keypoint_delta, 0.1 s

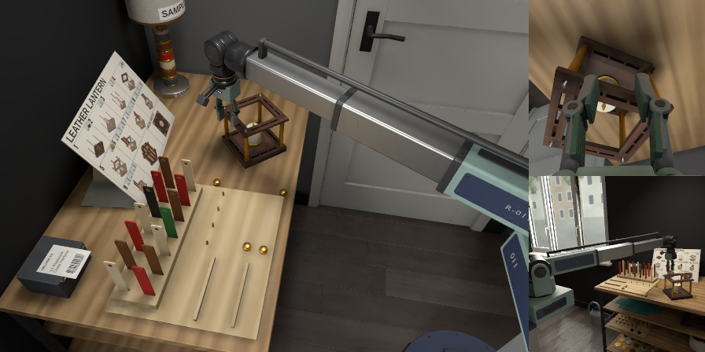R -102 745 915, 0 100 0, -84 0 55, 38. Base. Camera 917, 1 74 68, 100 -1 0

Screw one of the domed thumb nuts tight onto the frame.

R481532441505500511494500489
